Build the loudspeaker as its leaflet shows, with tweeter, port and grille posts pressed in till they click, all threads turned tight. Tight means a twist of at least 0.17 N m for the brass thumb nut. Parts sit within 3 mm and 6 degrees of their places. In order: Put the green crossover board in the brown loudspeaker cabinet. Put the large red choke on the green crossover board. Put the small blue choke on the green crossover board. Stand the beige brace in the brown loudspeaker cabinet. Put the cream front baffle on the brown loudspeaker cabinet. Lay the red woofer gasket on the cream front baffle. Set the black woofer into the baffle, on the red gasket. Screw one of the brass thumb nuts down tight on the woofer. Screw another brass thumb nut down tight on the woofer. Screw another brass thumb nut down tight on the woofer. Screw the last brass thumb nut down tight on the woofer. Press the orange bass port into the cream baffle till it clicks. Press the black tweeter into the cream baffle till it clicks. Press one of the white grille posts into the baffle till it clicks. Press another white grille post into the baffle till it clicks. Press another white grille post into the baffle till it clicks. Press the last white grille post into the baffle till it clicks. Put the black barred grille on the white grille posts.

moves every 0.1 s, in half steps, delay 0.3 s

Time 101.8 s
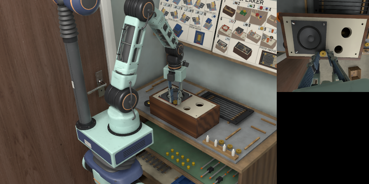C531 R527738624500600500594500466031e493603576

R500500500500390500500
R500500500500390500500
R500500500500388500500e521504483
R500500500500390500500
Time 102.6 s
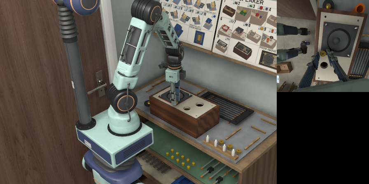C531 R527737624500600499525501597031e500604571

R500500500500400500500
R500500500500414500500
R500500500500456500484
R500500500500514500500
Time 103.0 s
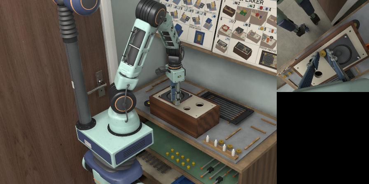C531 R527738624500600499448501586031e505605567

R500500500500564500500
R500500500500592500500
R500500500500604500500
R500500500500608500500
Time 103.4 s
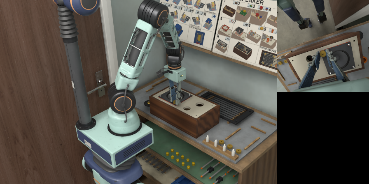C531 R527738624500600499458501591024e505605567

R500500500500608500500
R500500500498606499500
R500500500498606499500
R500500500500608500500
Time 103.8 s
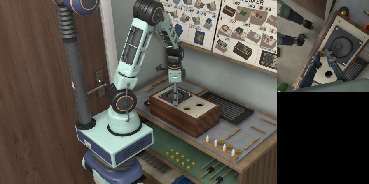C531 R527738624500600500526500596023e500604570

R500500500500606500490
R500500500500606500500
R500500500500608500500
R500500500500608500500
